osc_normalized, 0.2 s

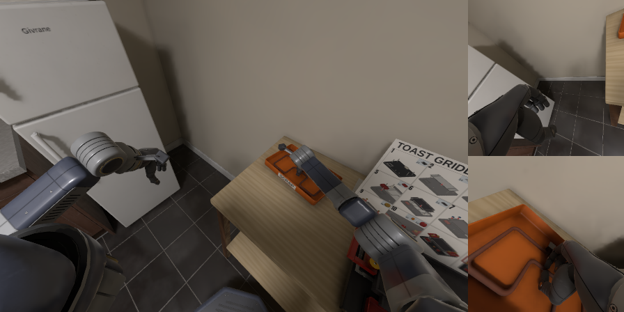R 677 -187 0, 3 -2 -100, 82 -58 3, 0, tips 18 36 106, 19 55 108, 6 45 62, -10 43 56, -22 42 51. L 398 334 191, 0 0 -100, -98 -22 0, 40, tips 15 -20 124, 21 -74 125, 4 -75 125, -12 -75 122, -27 -77 110. Base. Camera 113 19 628, 69 15 -71, 21 -98 0

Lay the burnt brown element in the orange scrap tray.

[0.000, 0.000, 0.000, 0.000, 0.000, 0.000, 0.90, 0.000, -0.023, 0.000, -0.006, 0.022, 0.000, 0.000, 0.000, 0.000, 0.000, 0.000, 0.000, 0.000, 0.000, 0.000, 0.000, 0.000, 0.000, 0.000, 0.000, 0.000, 0.17, 0.000, 0.000, 0.000, 0.000, 0.000, 0.000, 0.000, 0.000, 0.000, 0.000, 0.000, 0.000, 0.000, 0.000, 0.000, 0.000, 0.000, 0.000]
